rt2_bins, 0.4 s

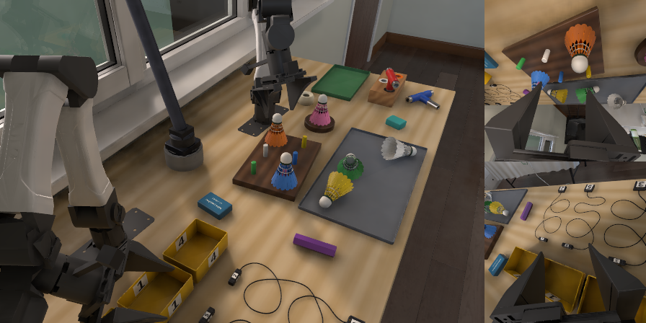R 302 -373 113, 60 54 -59, 55 -82 -18, 75. L 179 174 132, 40 -18 -90, 39 92 -1, 75. Camera 600 -590 624, -46 65 -60, 82 57 0

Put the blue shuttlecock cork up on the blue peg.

0 128 128 128 128 128 128 0 160 80 131 129 125 76 2
